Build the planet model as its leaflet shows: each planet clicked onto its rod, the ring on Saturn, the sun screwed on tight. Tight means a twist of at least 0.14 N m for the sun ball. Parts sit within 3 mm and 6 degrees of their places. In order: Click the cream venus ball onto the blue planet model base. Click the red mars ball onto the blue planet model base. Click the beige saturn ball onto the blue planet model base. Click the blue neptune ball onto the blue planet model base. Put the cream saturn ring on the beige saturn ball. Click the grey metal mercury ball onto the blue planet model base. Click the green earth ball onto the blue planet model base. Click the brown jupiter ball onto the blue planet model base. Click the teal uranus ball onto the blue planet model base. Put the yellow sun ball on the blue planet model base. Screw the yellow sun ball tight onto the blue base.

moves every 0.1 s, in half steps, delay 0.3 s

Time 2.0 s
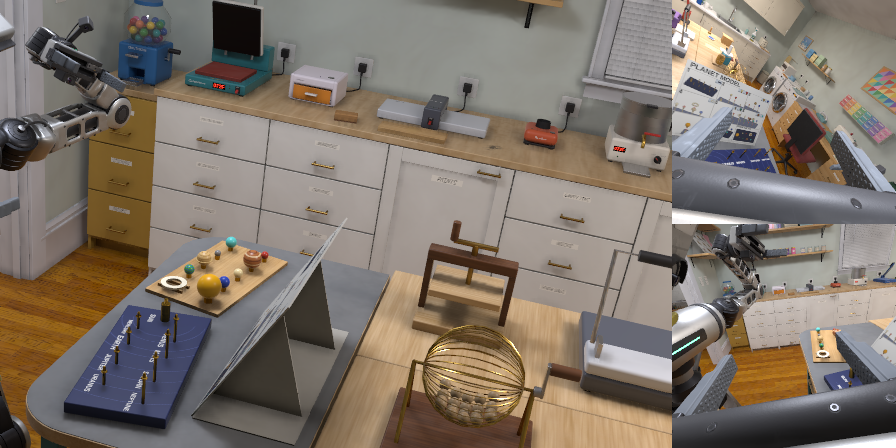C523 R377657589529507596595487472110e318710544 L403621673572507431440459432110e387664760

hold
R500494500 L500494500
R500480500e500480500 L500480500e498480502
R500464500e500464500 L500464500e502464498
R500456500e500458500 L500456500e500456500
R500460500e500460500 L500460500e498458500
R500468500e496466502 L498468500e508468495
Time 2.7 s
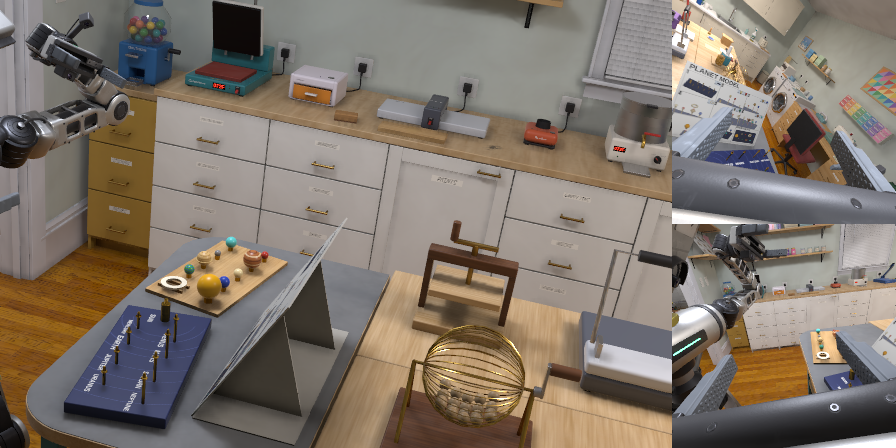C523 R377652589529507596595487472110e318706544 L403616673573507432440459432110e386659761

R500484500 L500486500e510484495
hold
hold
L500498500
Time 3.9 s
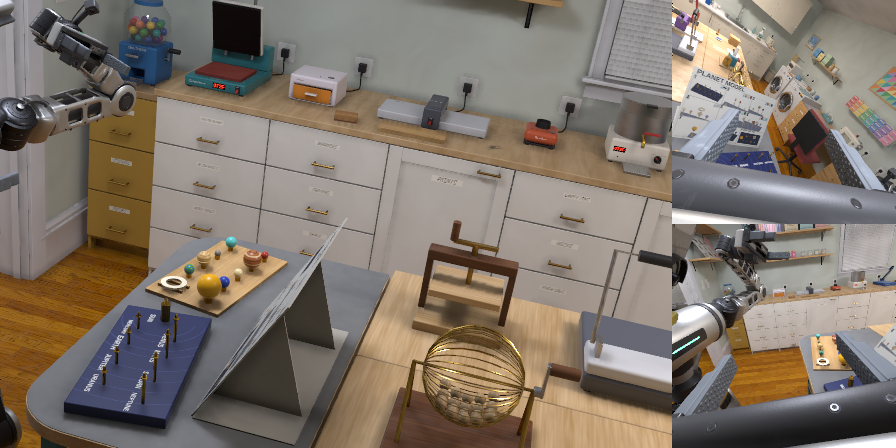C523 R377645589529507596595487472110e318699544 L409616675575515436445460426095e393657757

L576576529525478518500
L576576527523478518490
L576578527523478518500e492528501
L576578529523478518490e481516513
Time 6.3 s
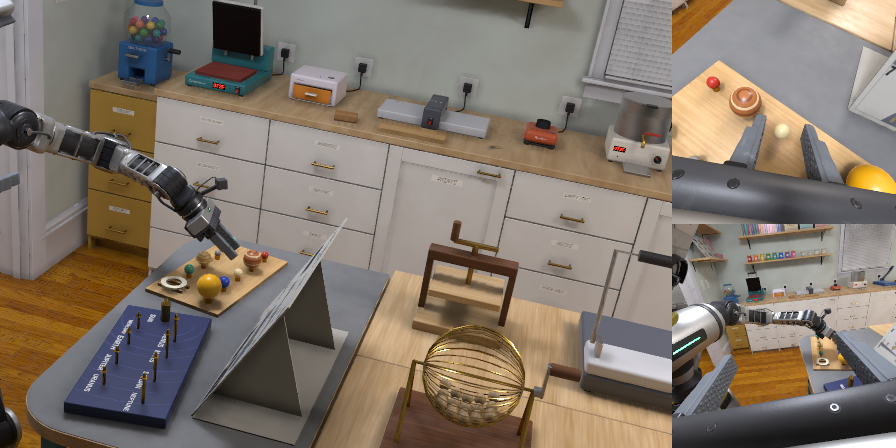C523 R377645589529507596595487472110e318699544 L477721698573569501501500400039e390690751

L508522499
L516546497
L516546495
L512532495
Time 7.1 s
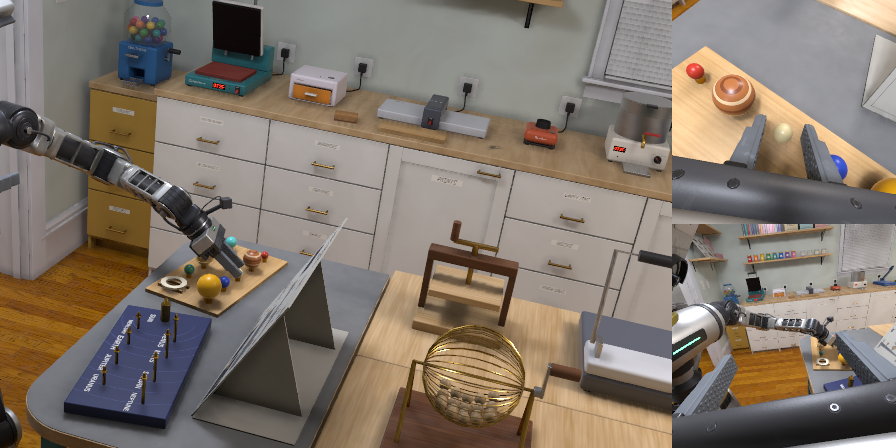C523 R377645588529507596595487472110e318699544 L481731697573569501501500400039e390696747

L500500500
L500500500500500500471
hold
hold
hold
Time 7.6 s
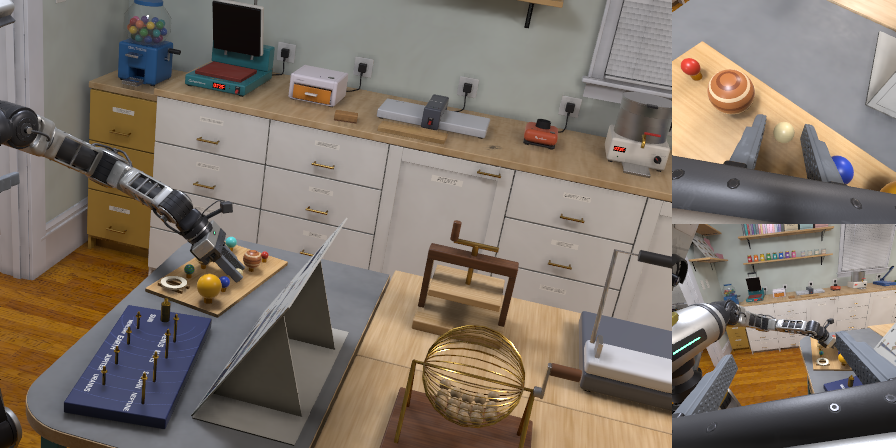C523 R377645588529507596595487472110e318699544 L481733697573569501501500400039e390697747

L500498500
L500484500
L500470500
L498460494
L497454486500502500500
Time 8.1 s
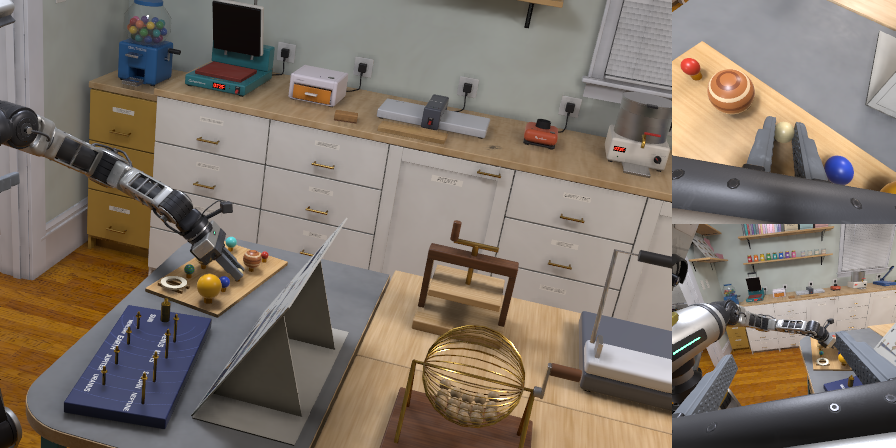C523 R377645588529507596595487472110e318699544 L481733697573569501501500400019e390697747

L492438472500506500500
L487424457500510500500
L479430435500512500500
L474448414500514500500
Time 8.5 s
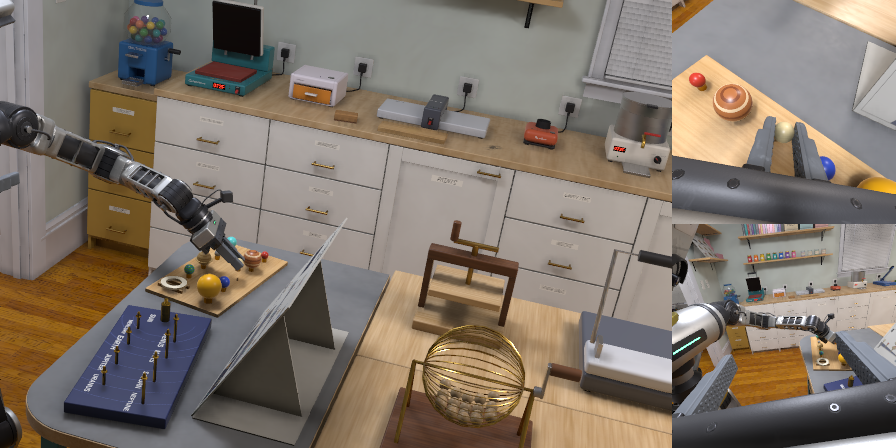C523 R377645589529507596595487472110e318699544 L480723694573569500500500400019e392693747

L471466402500522500500
L469480396500530500500
L468490392498532500500
L466494390498530500500
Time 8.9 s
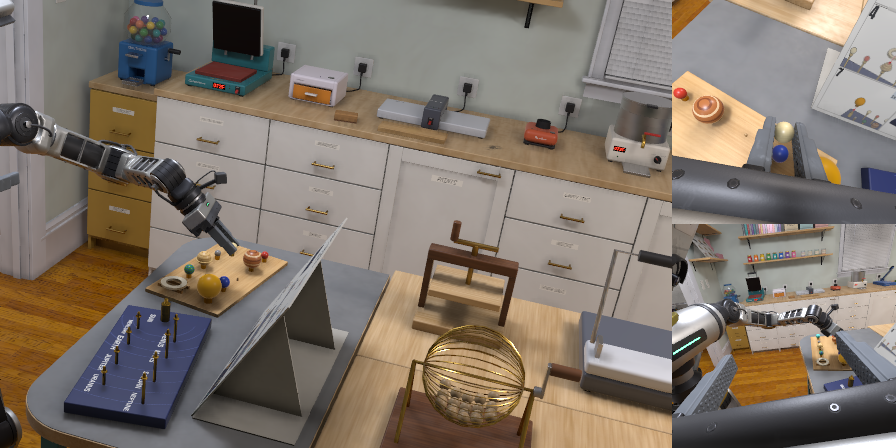C523 R377645589529507596595487472110e318699544 L476711681573569494492501400019e398694742

L466498392500530500500
L466500392500530500500
L464502390498532500500
L464504392498532500500
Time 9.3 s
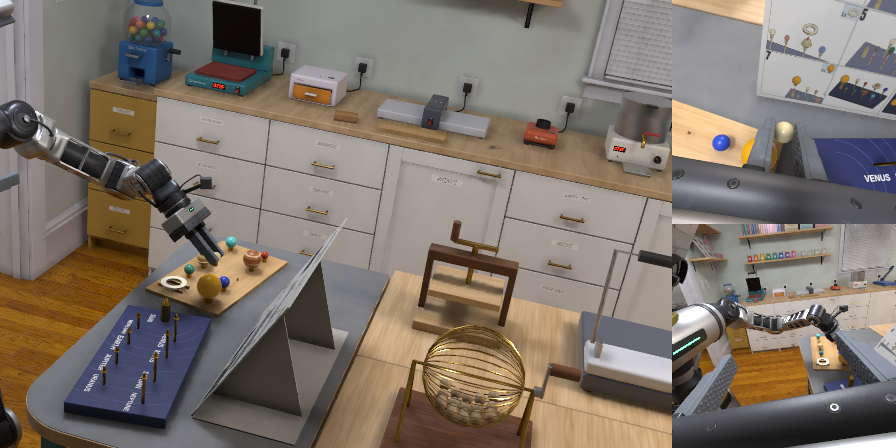C523 R377645589529507596595487472110e318699544 L468707655569569476467500406019e405699727

L467504396500524500500
L469506404500514500500
L475506426500510500500
L482506449500508500500
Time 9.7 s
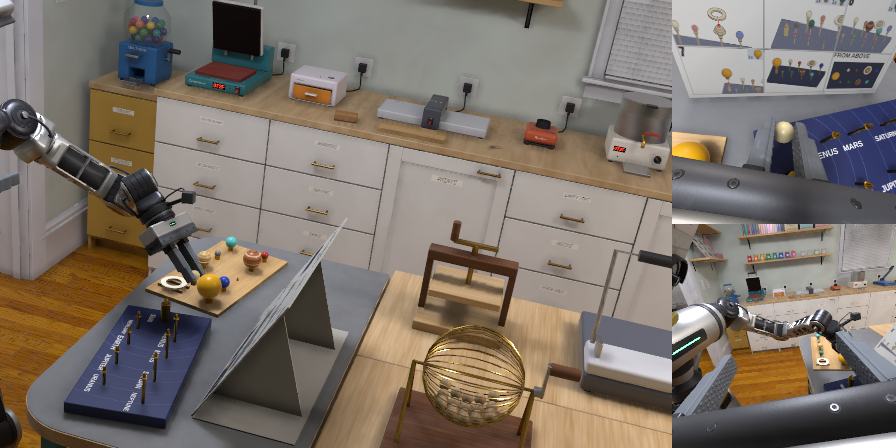C523 R377645589529507596595487472110e318699544 L462708634562569462448500415019e408702716

L492504474
hold
hold
hold
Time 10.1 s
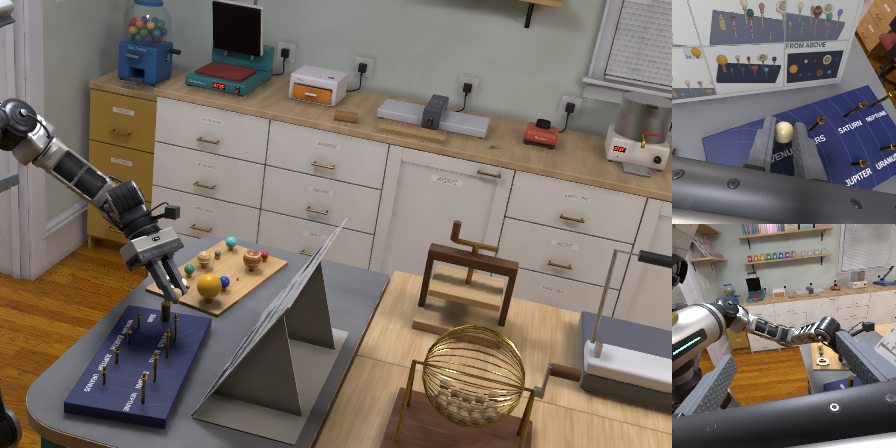C523 R377645588529507596595487472110e318699544 L456709617559569457440501420019e410704703

L500500500
L500502500
L506510496
L512518493
L510520493
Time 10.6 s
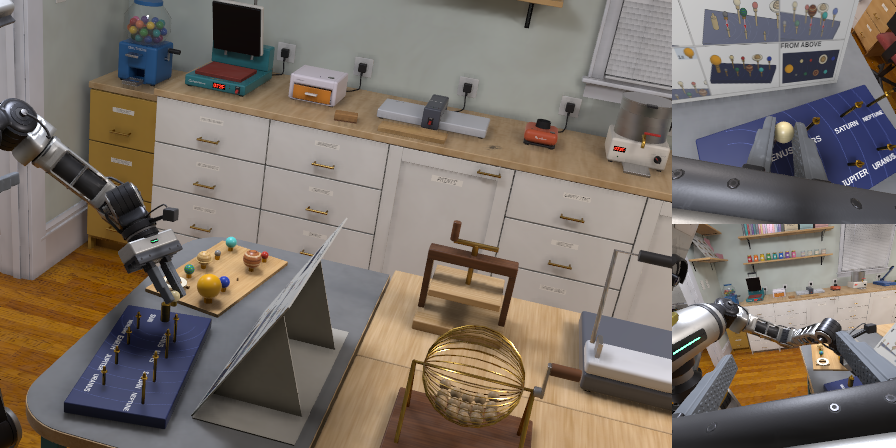C523 R377645588529507596595487472110e318699544 L456709616558569457440500420019e410704702

L504516498
L502514500
L500512500
hold
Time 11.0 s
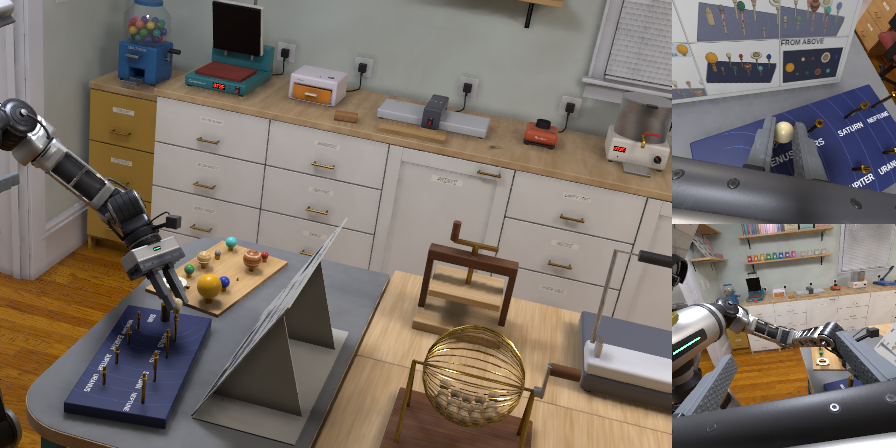C523 R377645588529507596595487472110e318699544 L458713614558569457440500420019e409705702

L500502500
hold
hold
L500506500
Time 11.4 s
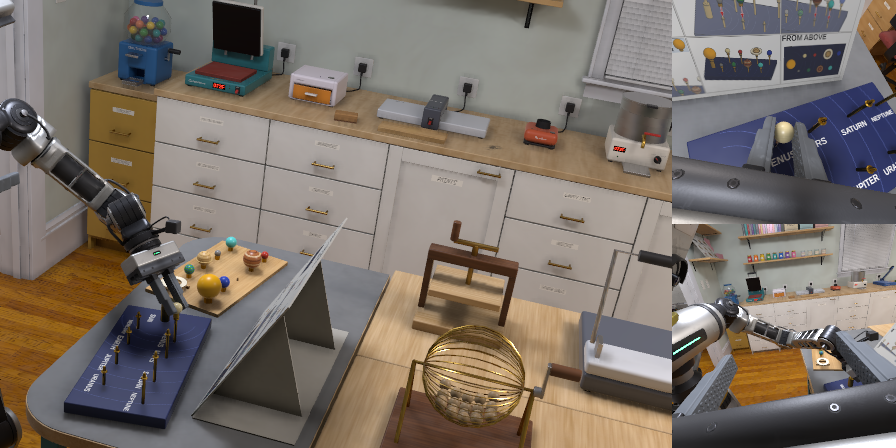C523 R377645588529507596595487472110e318699544 L458715614558569457440501420019e408705702

L500512500
L500516500
L500522500500500502500
L500526500
L500530500
hold
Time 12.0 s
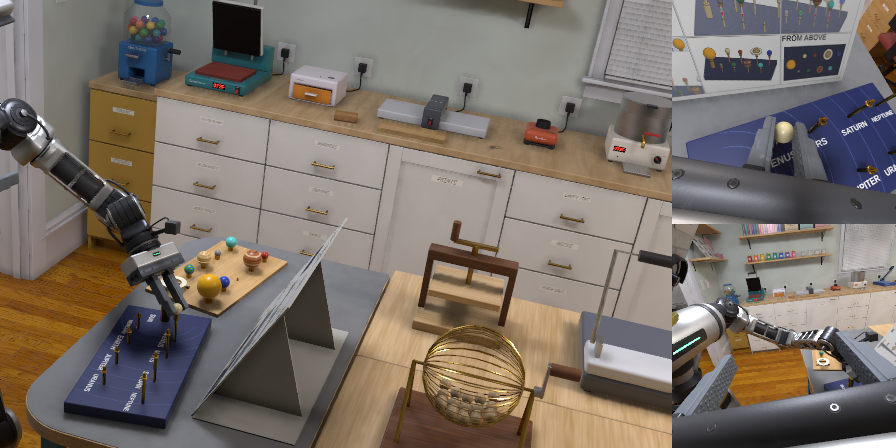C523 R376645589529507596595487472110e318699544 L458715614559567456440500420019e408706703

hold
hold
L500514500
L500502500504500506514
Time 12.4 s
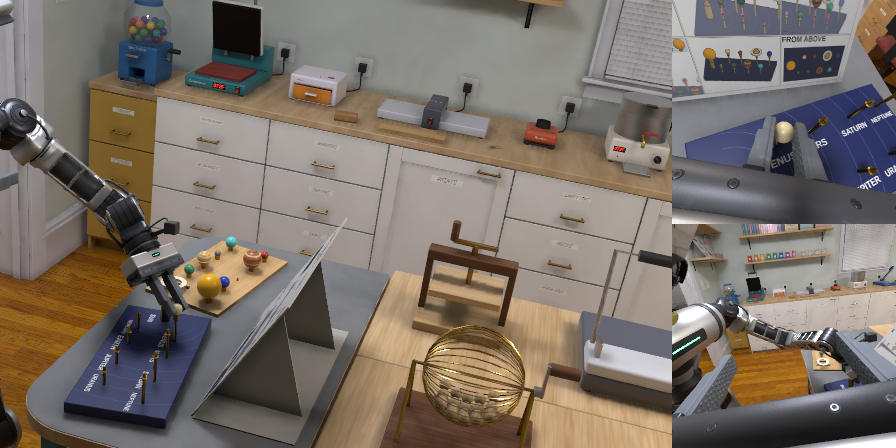C523 R376645589529507596595487472110e318699544 L458716614560566455440500420019e407706703

L500498500
hold
hold
L498498500
L496482504
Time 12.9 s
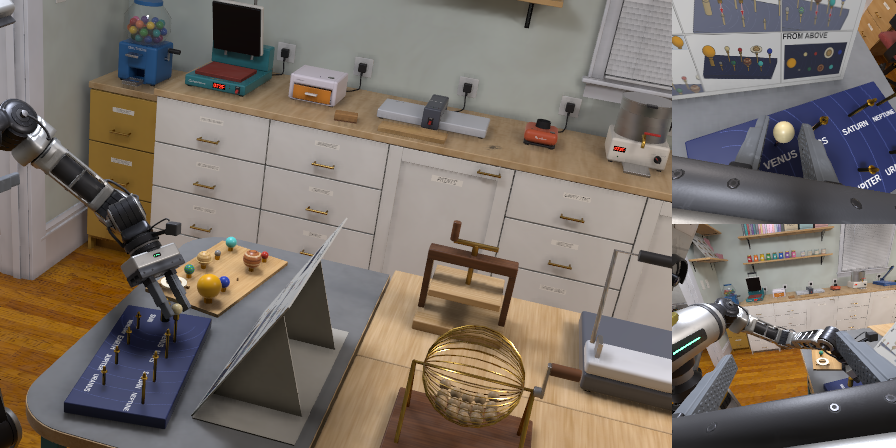C523 R377645588529507596595487472110e318699544 L458716614558569457440500420033e408706702

L493464511
L498458526500498500500
L505460542500496500500
L519466567500492500500
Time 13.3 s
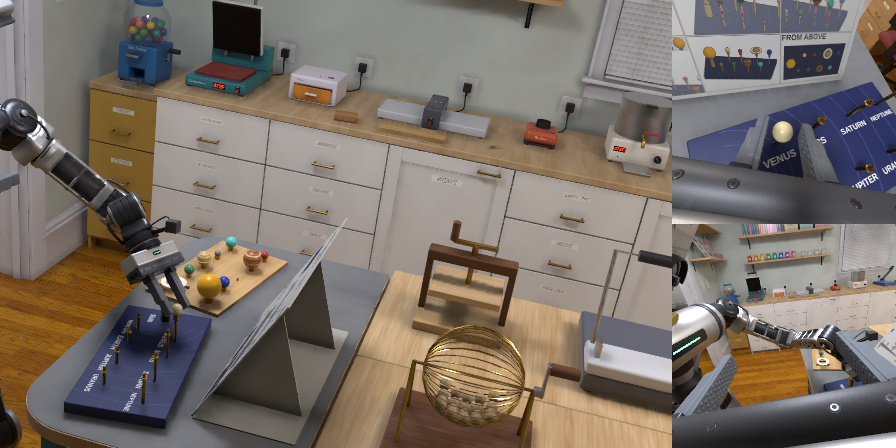C523 R377645588529507596595487472110e318699544 L458714615558569457440500420033e409705702

L528474588500490500500
L531484602500488502500
L533490606500486502500
L535494606502484500500
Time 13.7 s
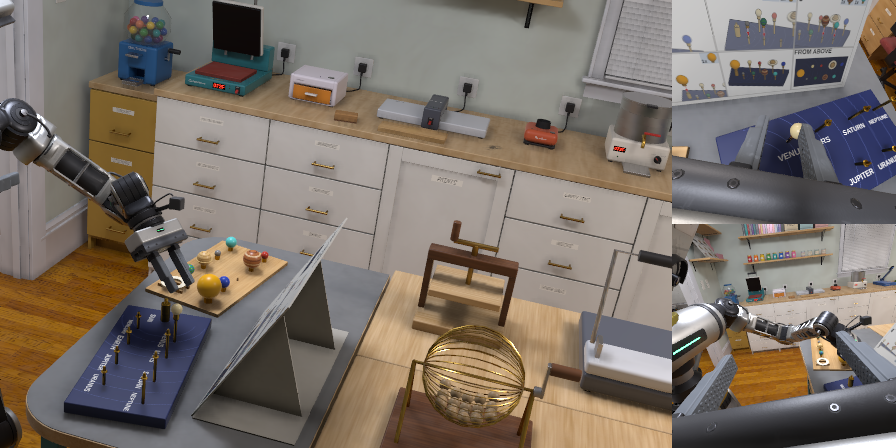C523 R377645588529507596595487472110e318699544 L460704627560569459444500417033e410701713

L535498606502482500500
L534500608500484502500
L534500608500484502503
L534500608500484500500e465466567
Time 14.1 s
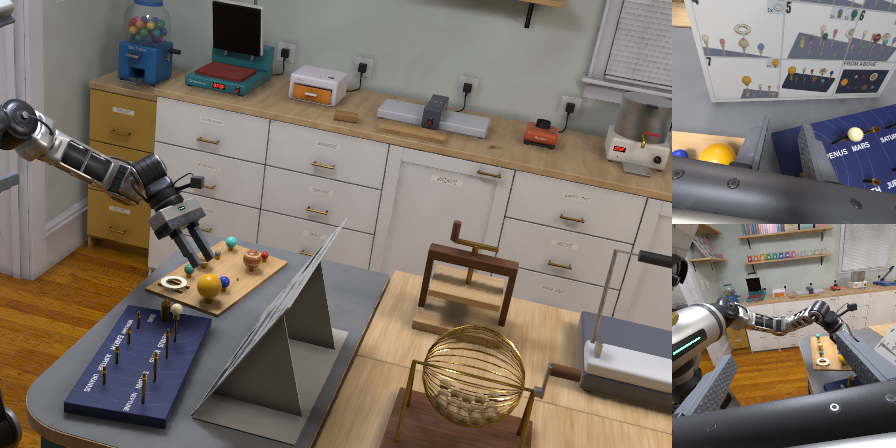C523 R377645588529507596595487472110e318699544 L467702650564569466453500411033e406695730

L533502606502484500500
L533504606502486502500
L533506606500486502500
L533514606500484500500e464482537
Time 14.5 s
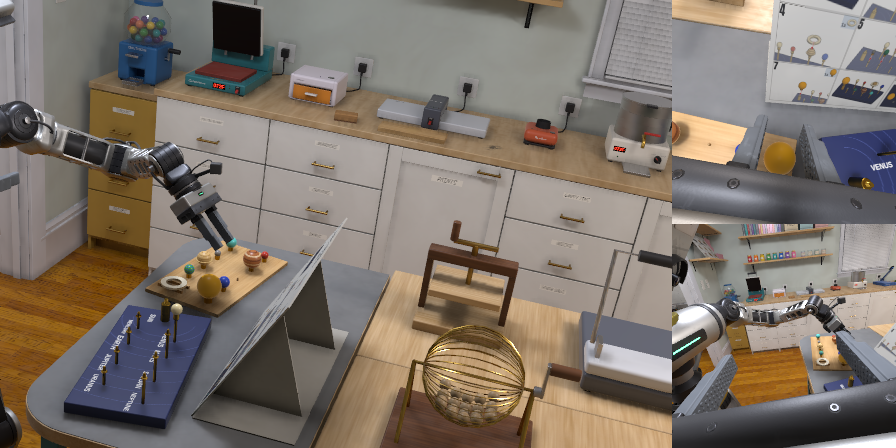C523 R377645588529507596595487472110e318699544 L473702671567569473463499407036e400689743

L533522606502482500500e467510520
L531532602502484500500
L531542598500488500500
L528554590500492500500
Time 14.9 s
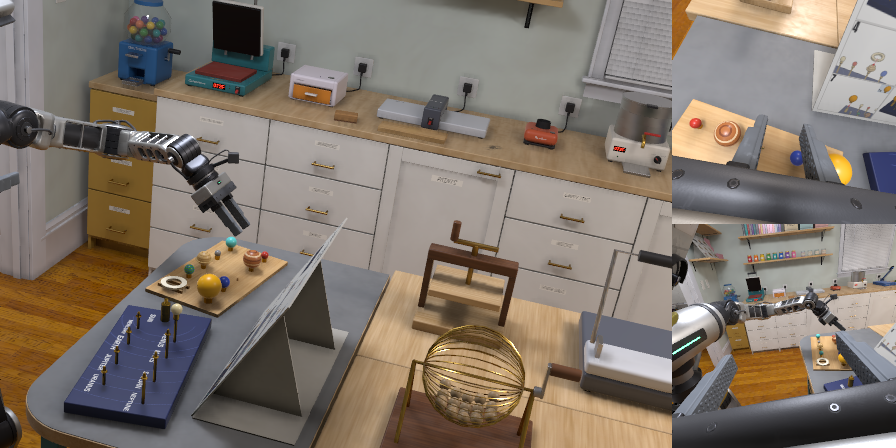C523 R377645588529507596595487472110e318699544 L481704695569570481474499403036e392682753

L524558581502494500500
L518552561502494500500
L513540539
L505522518500498500500
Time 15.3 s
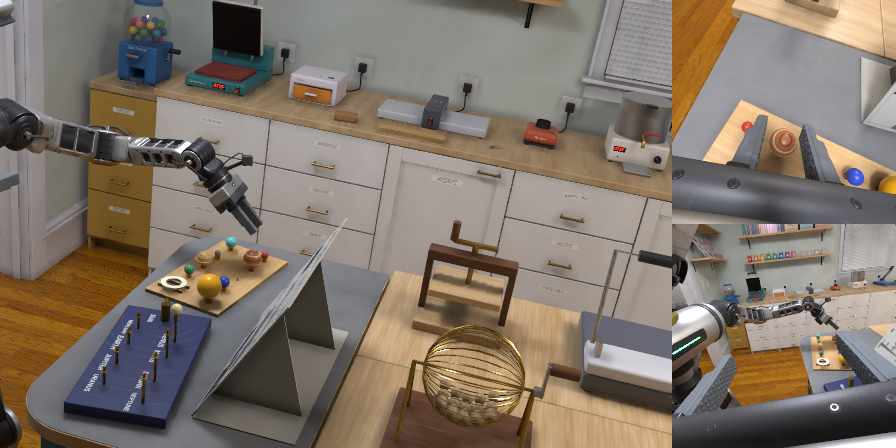C523 R377645588529507596595487472110e318699544 L487713717570570487483499402036e385688755

L500508506
hold
hold
L508526495
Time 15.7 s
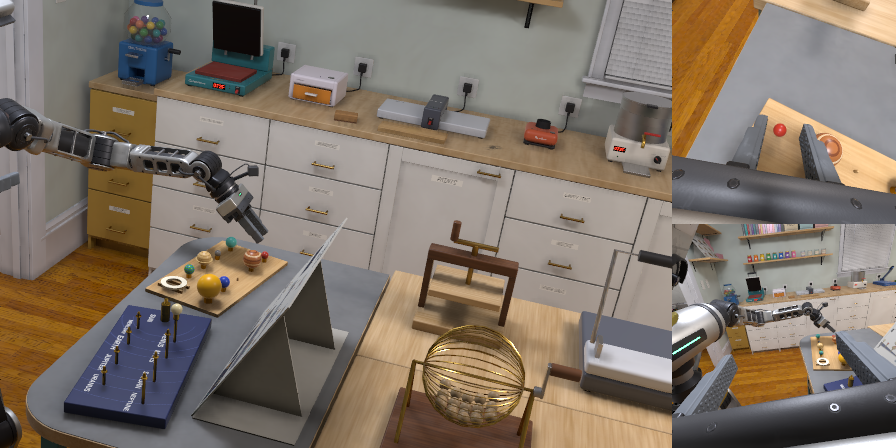C523 R377645589529507596595487472110e318699544 L490721726570570489485500401036e384691755

L516550495
L516550497
L512536497
L508526497
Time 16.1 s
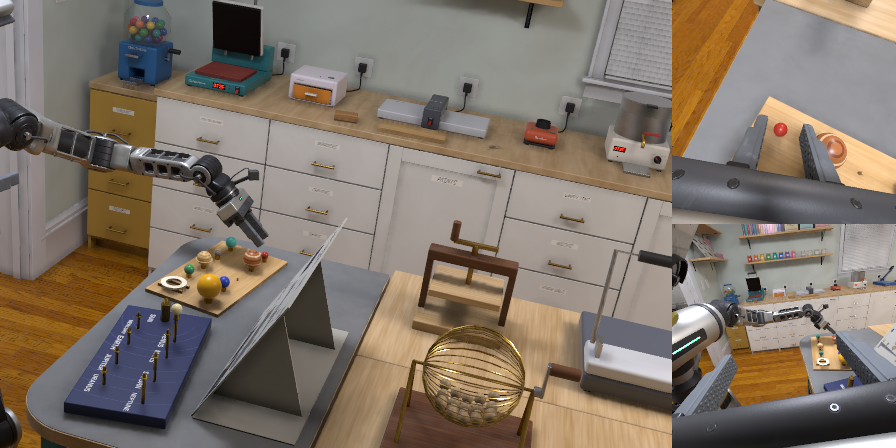C523 R377645588529507596595487472110e318699544 L492727726570570490485500401036e385692753

L506518500
L502510500
hold
L500500500
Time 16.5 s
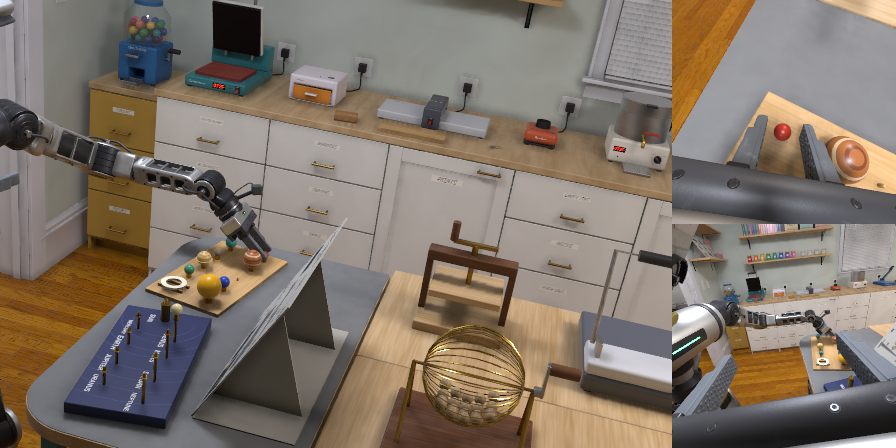C523 R377645588529507596595487472110e318699544 L494733725570570490485500401036e386694751

L500500500500500500472
hold
hold
hold
L500498500
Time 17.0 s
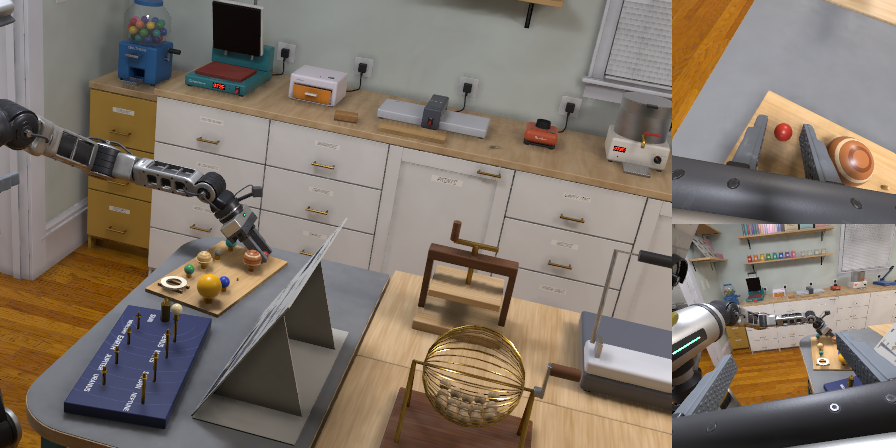C523 R377645588529507596595487472110e318699544 L494734725570570490485500401019e386695751

L500486500
L500472500
L500462494
L497454488
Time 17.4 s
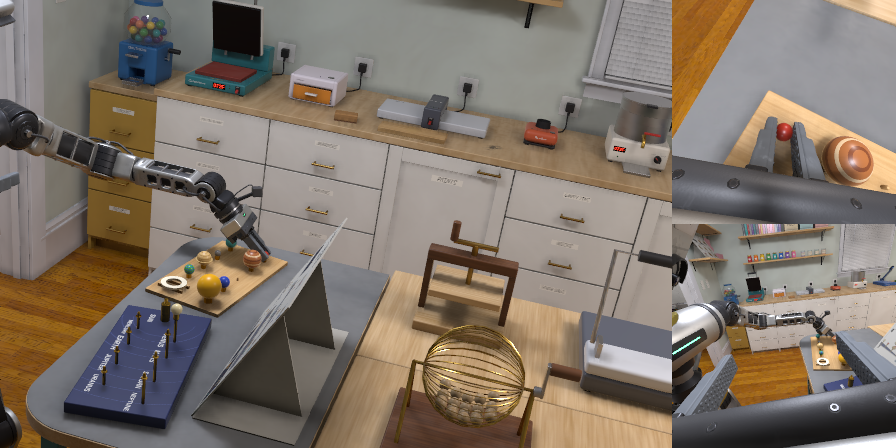C523 R377645588529507596595487472110e318699544 L494733725570570490485500401016e386695751

L492440476500504500500
L490424465500506500500
L487414455500506500500
L482414447500506502500
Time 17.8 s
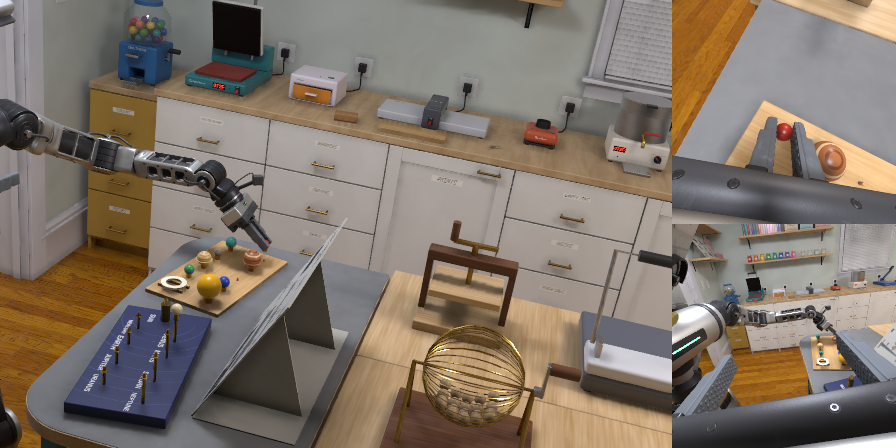C523 R377645589529507596595487472110e318699544 L493724723570570489485500401016e387692752

L479426433500506502500
L474442420500508500500
L471458408500514500500
L469472402500518500500
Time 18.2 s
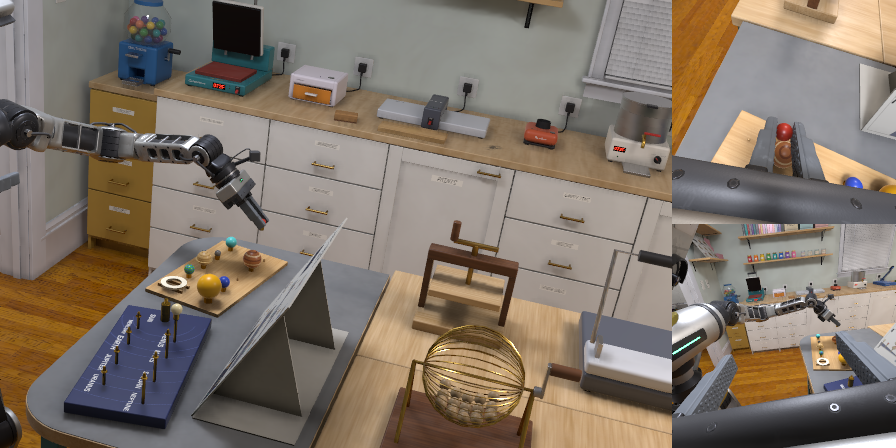C523 R377645589529507596595487472110e318699544 L490706713569571486481500402016e390684754

L469482400498518500500
L469492396498518500500
L469496396500516500500
L467498396500516500500
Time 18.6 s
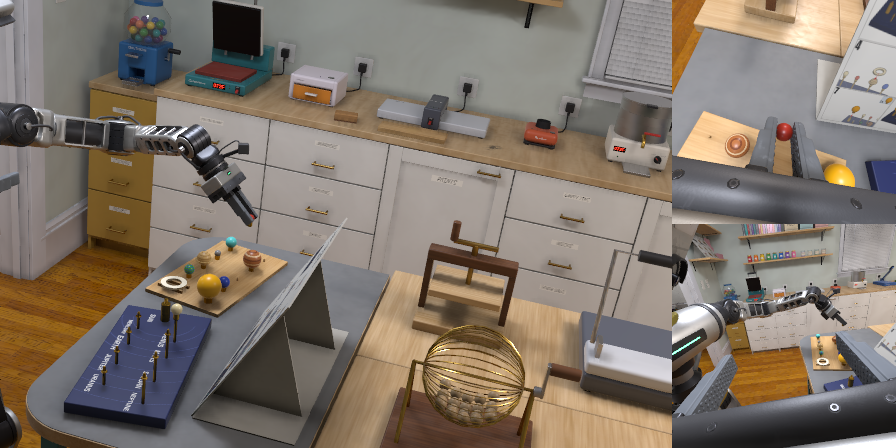C523 R377645589529507596595487472110e318699544 L484697692568571480471501404016e395679752

L467500398498516500500
L469500398498516500500
L467500398500516500500
L467500398500514500500
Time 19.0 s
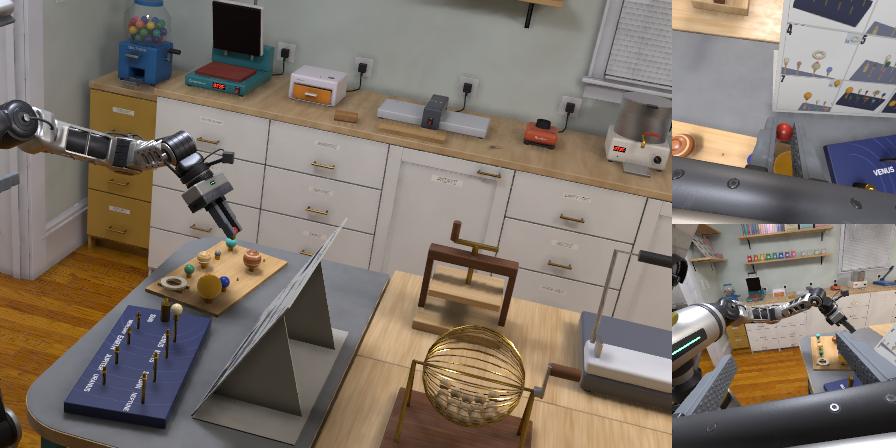C523 R377645589529507596595487472110e318699544 L477697669565571471459500409016e403686741

L467502398500514500500
L467506398500516500500
L467510398498518500500
L467516398498518500500
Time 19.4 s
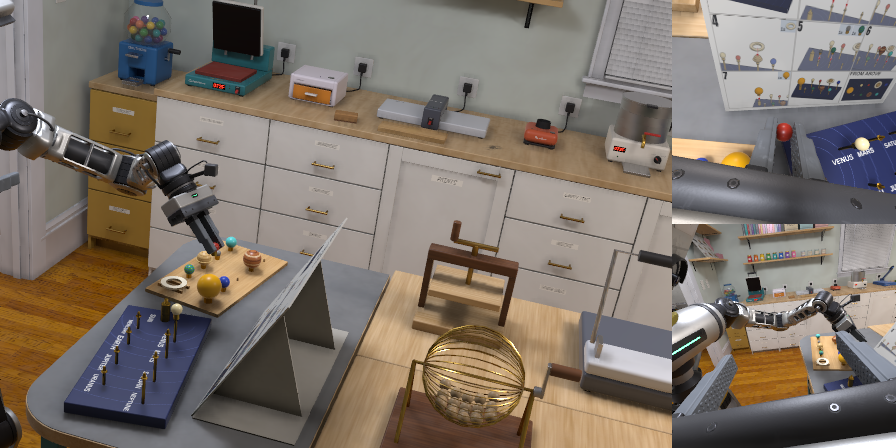C523 R377645589529507596595487472110e318699544 L469697646561571464449500414016e410692726

L469522400500514500500
L469528404500510500500
L470534410500508498500
L472538420498508498500
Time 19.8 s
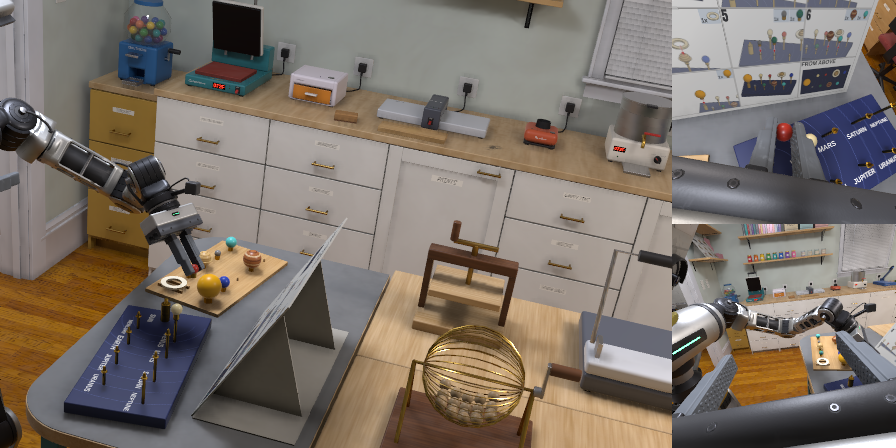C523 R377645589529507596595487472110e318699544 L462700624555571456438500421016e414696710

L480534439
L485528459500504500500
L493514480
L498504494
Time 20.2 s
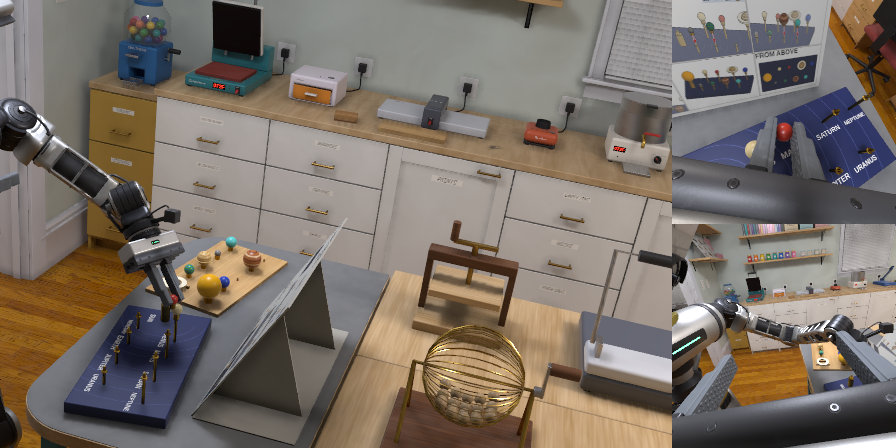C523 R377645588529507596595487472110e318699544 L456708603553570453434500425016e413700693

hold
hold
L508510497
L514518493
L508520493
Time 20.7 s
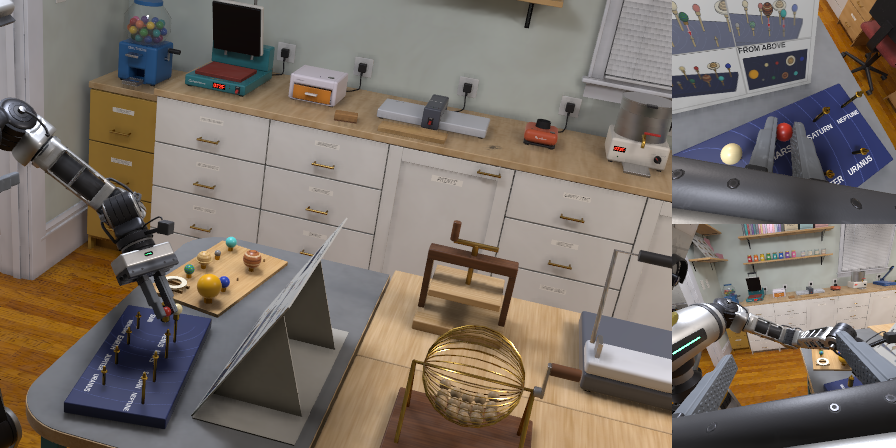C523 R377645589529507596595487472110e318699544 L455710601553570452433500426016e412700691

L502516498
L500512500
L500510500
L500508500
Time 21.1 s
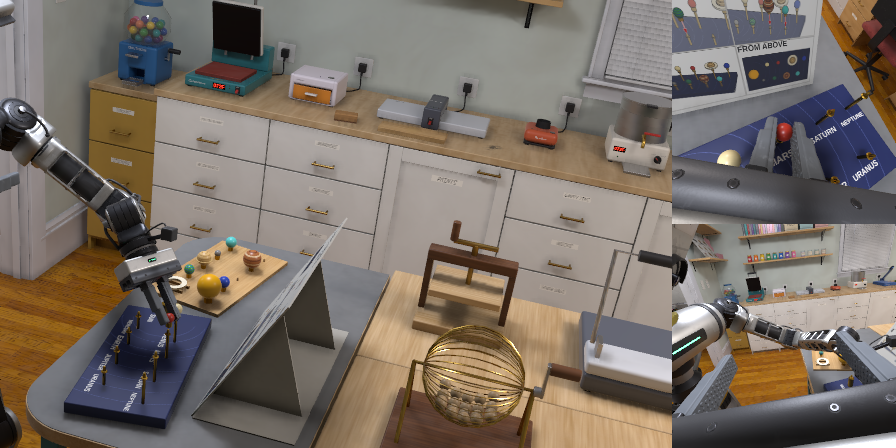C523 R377645588529507596595487472110e318699544 L457713600553570452433500426016e412701691

hold
hold
hold
L500506500
